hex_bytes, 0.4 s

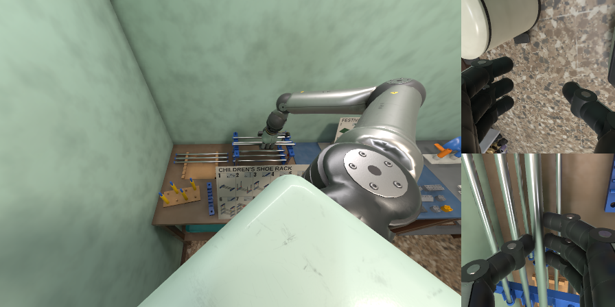R 188 637 571, -2 96 28, 2 28 -96, 5, tips 0 -11 144, 23 12 146, 0 12 146, -23 11 147. L -77 1092 -469, 2 91 -41, 25 39 89, 50, tips 0 34 145, 23 -33 147, 0 -33 147, -23 -33 147. Base. Head -41 52. Camera 1616, 0 78 62, 100 0 0

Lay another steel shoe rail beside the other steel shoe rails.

8217FE8327FB7F87E4FFF8008008008008008008008008008008008008008008008008008009A9800800800800800800800800800800800800800800800800800
